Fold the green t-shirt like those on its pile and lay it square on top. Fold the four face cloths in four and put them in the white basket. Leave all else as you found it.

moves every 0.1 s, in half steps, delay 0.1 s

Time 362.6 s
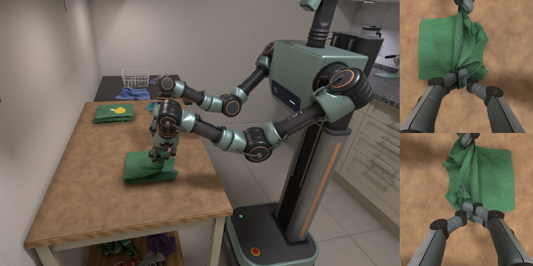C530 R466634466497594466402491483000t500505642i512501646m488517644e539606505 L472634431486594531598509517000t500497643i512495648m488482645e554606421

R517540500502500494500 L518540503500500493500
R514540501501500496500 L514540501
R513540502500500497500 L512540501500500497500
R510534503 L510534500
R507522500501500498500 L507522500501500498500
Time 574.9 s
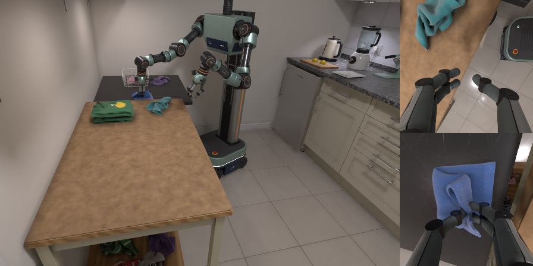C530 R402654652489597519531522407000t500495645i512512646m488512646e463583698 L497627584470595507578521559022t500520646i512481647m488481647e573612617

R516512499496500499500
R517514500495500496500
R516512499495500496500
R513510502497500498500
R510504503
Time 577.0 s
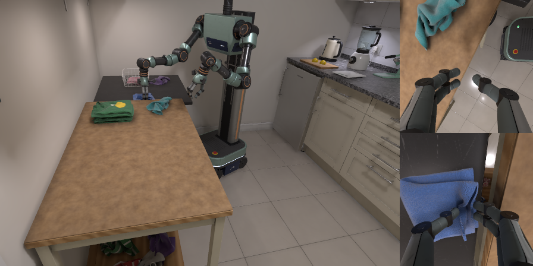C530 R409658644500599489532490406019t500481644i512518645m488518646e468594705 L497627584470595507578521559022t500520646i512481647m488481647e573612617

R507496488488500496500t500502500i500497500m500497500
R507496488491500496500t500496503i500501502m500501502
R504496488494500498500t500495504i500503503m500503503
R504496491496500499500t500495503m500503502
R505496494t500489503i500510502m500510502
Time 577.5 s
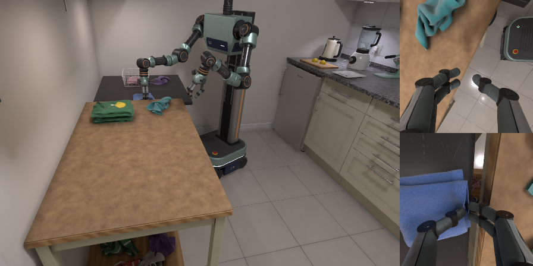C530 R411657640503598480531480407004t500489642i512511644m488511644e467595706 L497627584470595507578521559022t500520646i512481647m488481647e573612617

R504498498498500499500
Rm500508501
hold
hold
R499486504t500495500i500504500m500505500
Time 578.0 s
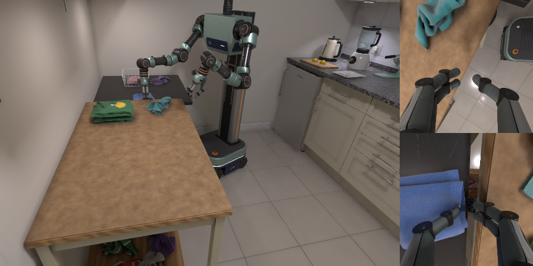C530 R411657639504598479531479407024t500479645i512521646m488520647e467594706 L497627584470595507578521559022t500520646i512481647m488481647e573612617

R499474509t500493500i500507500m500507500
R493466520i500506500
R489466532502500501500
R485476541
R482488551503500500500
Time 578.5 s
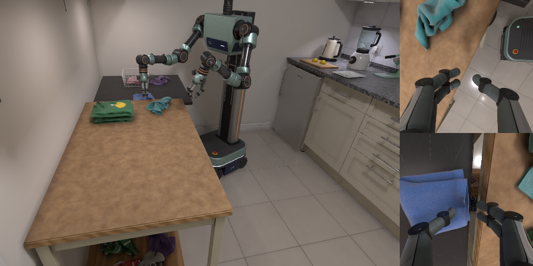C530 R410651643503598480531480407037t500472645i512527646m488527647e467596708 L497627584470595507578521559022t500520646i512481647m488481647e573612617

R483496554503500500500
R483498554503500500500
R483500554
R481500553503500500500
R485512551
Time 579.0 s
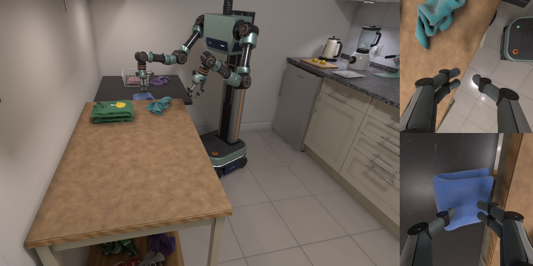C530 R404650657504598482531481407038t500472645i512527646m488528647e465600716 L497627584470595507578521559022t500520646i512481647m488481647e573612617

R486522547501498498500
R488524533
R492518524501500498500
R498510513
hold
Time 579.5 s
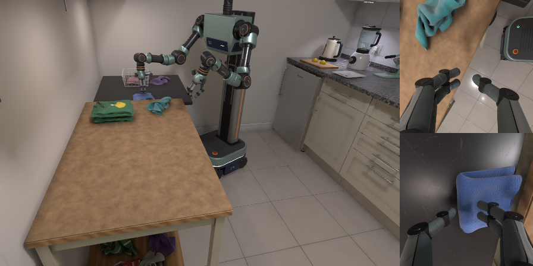C530 R401655667505598483531482407038t500472645i512527646m488528647e463602723 L497627584470595507578521559022t500520646i512481647m488481647e573612617

hold
hold
R503500500
R501506498
R502512497
R502514497
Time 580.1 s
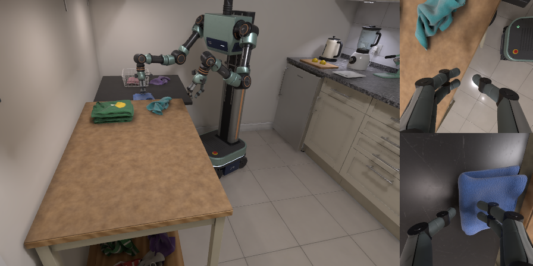C530 R401656667505598483531483407038t500472645i512527646m488528647e463602723 L497627584470595507578521559022t500520646i512481647m488481647e573612617

R502514497
R502514497
R502512497
R502508497
hold
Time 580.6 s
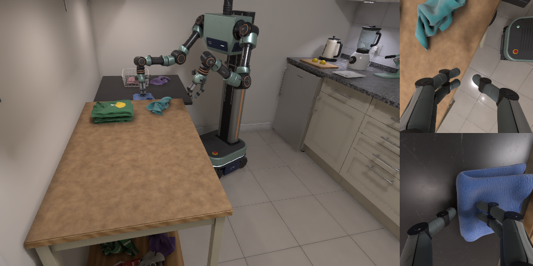C530 R401661666505598483531483407038t500472645i512527646m488527646e463602722 L497627584470595507578521559022t500520646i512481647m488481647e573612617

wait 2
R502502501i500501501
hold
R502502501
R502504501i500502501
hold
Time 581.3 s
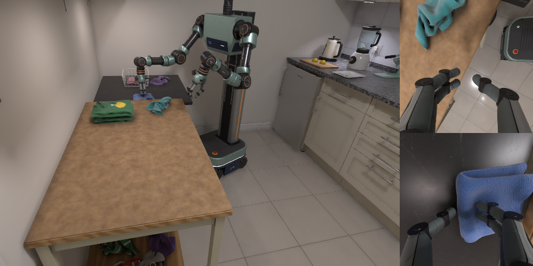C530 R401661666505598483531482407038t500472645i512527647m488527646e463602722 L497627584470595507578521559022t500520646i512481647m488481647e573612617

Rm500501501
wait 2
R503502500498500499500t500504500i500495500m500495500
R503504500497500498500
R503504500494500498500i500495500m500495500
R502504501492500497500t500504500i500495500m500495500
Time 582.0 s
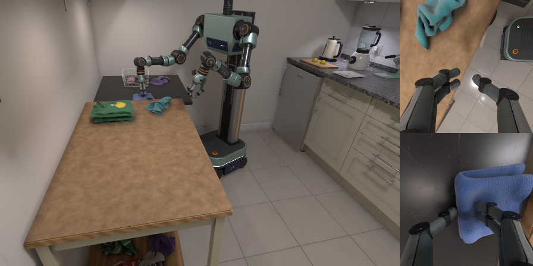C530 R401661665506598481531480407031t500475645i512524647m488524647e463601722 L497627584470595507578521559022t500520646i512481647m488481647e573612617

R502504501492500497500t500504500i500495500m500495500
R502504501492500497500i500495500m500495500
R502504501492500497500t500504500i500495500m500495500
R500506503492500497500t500504501i500495500m500495500
R500506503492500497500i500495500m500495500
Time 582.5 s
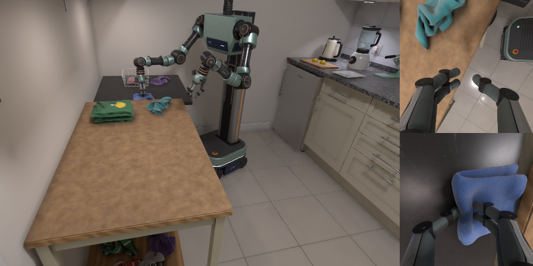C530 R401661664509596473531471409022t500480645i512519647m488519647e462602724 L497627584470595507578521559022t500520646i512481647m488481647e573612617

R503506502492502497500t500504501i500494500m500494500
Rt500505500i500494500
R502506501498500499500t500506499i500493499m500493499
Rt500506500i500492499m500493499
R502504504t500501500i500497499m500492499
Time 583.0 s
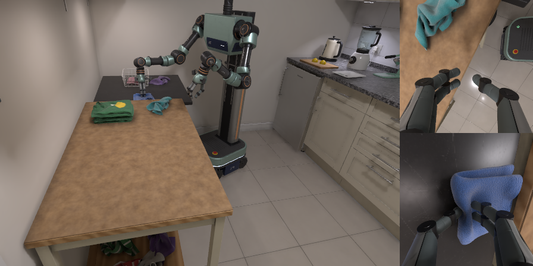C530 R401661664511594468530466411014t500484646i512516648m488516647e462602726 L497627584470595507578521559022t500520646i512481647m488481647e572612617

Rt500506498i500493498m500494498
Rt500517492i500484494m500486494
Rt500527486i500477490m500479490
Rt500527484i500475488m500478489
Rt500525486i500477489
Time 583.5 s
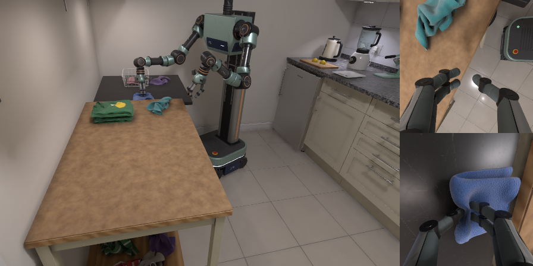C530 R401661664511594468530466411005t500490644i512512647m488511646e462603727 L497627584470595507578521559022t500520646i512481647m488481647e572612617

Rt500524486
Rm500480491
R502498504
R502488501500498500500
R504474495
R504458491499496502500
R506448485497494500500
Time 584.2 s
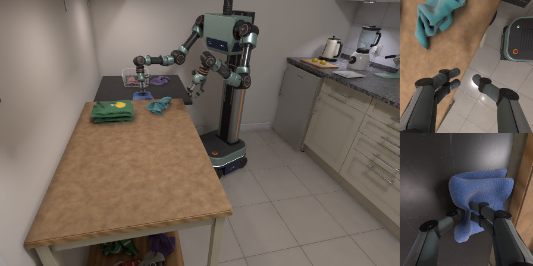C530 R402657663511594468531466411004t500490644i512511646m488511646e462603726 L497627584470595507578521559022t500520646i512481647m488481647e573612617

R507448480494492501500
R506450475493490502500
R507454473493488502500
R508456471493488502500
R510454470493486502500
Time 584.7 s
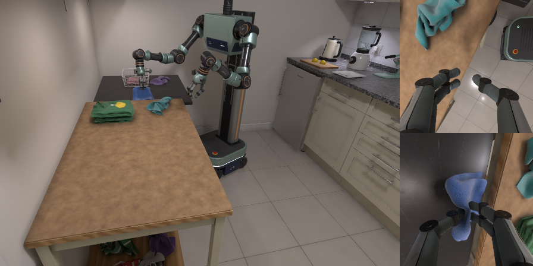C530 R403644656513592464539462416004t500490644i512511646m488511646e461601723 L497627584470595507578521559022t500520646i512481647m488481647e573612617

R510454470492484501500
R508456471490484503500
R509460474490484503500
R508470479493486502500
R505480486496492502500t500523487
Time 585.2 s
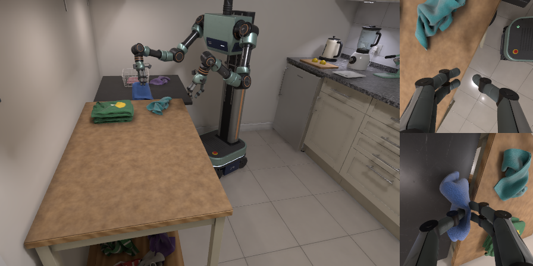C530 R406633648516590459552457426004t500490644i512511646m488511646e460597718 L497627584470595507578521559022t500520646i512481647m488481647e573612617

hold
hold
hold
hold
hold
